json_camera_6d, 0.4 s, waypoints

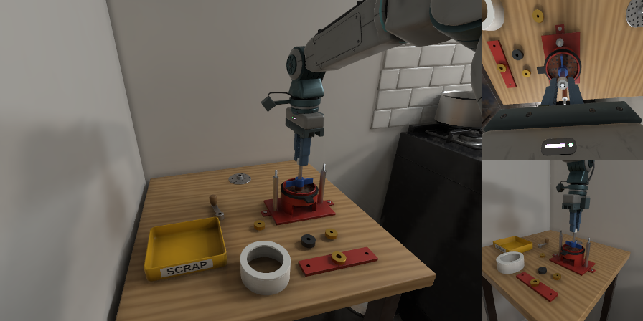R 151 -5 628, 4 91 40, -22 -38 90, 19. Camera 407, -4 -91 -41
{"arm": {"position": [0.151, -0.005, 0.628], "rotation": [-0.975, 0.125, -0.185, -0.219, -0.384, 0.897], "gripper": 0.019}}

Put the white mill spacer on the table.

{"arm": {"position": [0.101, -0.019, 0.605], "rotation": [-0.995, 0.073, -0.067, -0.091, -0.400, 0.912], "gripper": 0.009}}
